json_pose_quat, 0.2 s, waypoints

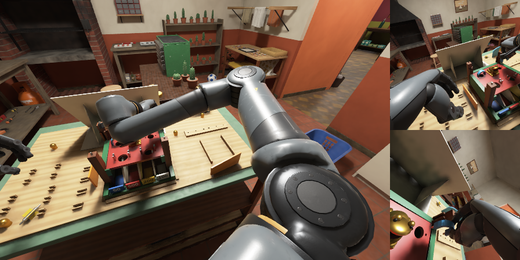R 597 -242 195, -2 -46 -89, 75 -59 29, 0, tips 16 39 123, 25 63 125, 6 49 121, -13 42 57. L 590 145 247, -16 -39 -91, -93 37 0, 30, tips 16 -24 124, 26 -70 125, 6 -70 125, -13 -40 66. Base. Head -39 40. Camera 116 -54 553, 60 -49 -64, -64 -77 0
{"right": {"position": [0.597, -0.242, 0.195], "rotation": [0.213, 0.886, 0.398, -0.108], "gripper": 0.000, "thumb": [0.016, 0.039, 0.123], "index": [0.025, 0.063, 0.125], "middle": [0.006, 0.049, 0.121], "ring": [-0.013, 0.042, 0.057]}, "left": {"position": [0.590, 0.145, 0.247], "rotation": [0.179, 0.549, -0.808, 0.120], "gripper": 0.030, "thumb": [0.016, -0.024, 0.124], "index": [0.026, -0.070, 0.125], "middle": [0.006, -0.070, 0.125], "ring": [-0.013, -0.040, 0.066]}, "base": [0.000, 0.000, 0.000], "head": [-0.689, 0.691]}

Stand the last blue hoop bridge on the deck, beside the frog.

{"right": {"position": [0.608, -0.222, 0.175], "rotation": [0.214, 0.886, 0.399, -0.104], "thumb": [0.021, 0.054, 0.117], "index": [0.024, 0.050, 0.121], "middle": [0.006, 0.047, 0.120]}, "left": {"rotation": [0.177, 0.549, -0.807, 0.124], "thumb": [0.016, -0.023, 0.124], "ring": [-0.013, -0.041, 0.066]}, "base": [0.000, 0.000, 0.001], "head": [-0.681, 0.691]}
